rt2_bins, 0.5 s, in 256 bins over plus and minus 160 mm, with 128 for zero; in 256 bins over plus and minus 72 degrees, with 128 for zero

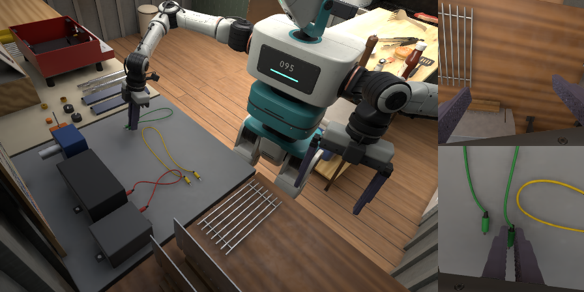R 438 -437 39, 21 -4 -98, 21 98 1, 11. L 424 291 269, 21 4 -98, -17 98 0, 128. Base. Camera 895 289 775, -58 -39 -71, -63 77 9

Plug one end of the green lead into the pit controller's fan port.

0 184 173 157 128 128 132 255 128 128 128 128 128 128 0 128 128 128
